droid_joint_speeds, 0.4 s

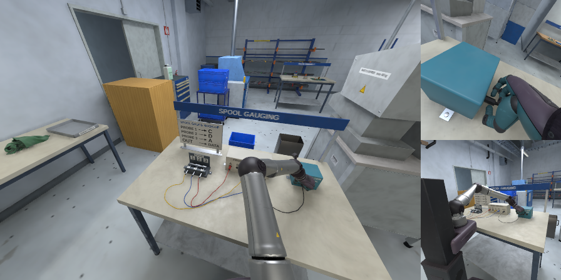R joints 2 70 -56 72 27 33 75, 579 -429 41, 28 -10 -96, -33 -94 0, 12, tips 17 28 106, 18 65 108, 6 44 65, -10 43 58, -22 41 52. Torso joints 721. Base. Camera 32 149 747, 83 -3 -55, -3 -100 0

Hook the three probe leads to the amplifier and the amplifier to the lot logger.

[-0.07, -0.29, -0.02, 0.34, -0.05, -0.09, -0.19, 0.68, -0.005, -0.027, 0.005, -0.007, 0.030, 0.005, 0.000, -0.001, 0.012, -0.001, -0.001, 0.011, 0.003, -0.005, 0.010, 0.000, -0.001, 0.000, -0.001]
